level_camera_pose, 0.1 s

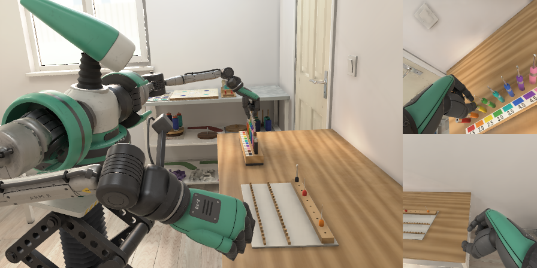R 28 312 500, 16 80 58, 96 1 -27, 13, tips 15 27 124, 15 67 126, 6 44 74, -10 41 66, -21 39 60. L 205 381 1567, 0 100 0, -100 0 3, 0, tips 15 -38 125, 16 -56 126, 6 -44 74, -10 -40 66, -21 -39 60. Base. Camera 522, -1 28 96, 100 5 0
R507578375516580558596501473013t500500500i500500500m500500500r500500500l500500500 L551595642500600500400500503000t500500500i500500500m500500500r500500500l500500500 B500500500

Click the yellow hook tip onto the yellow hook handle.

Ri499500500
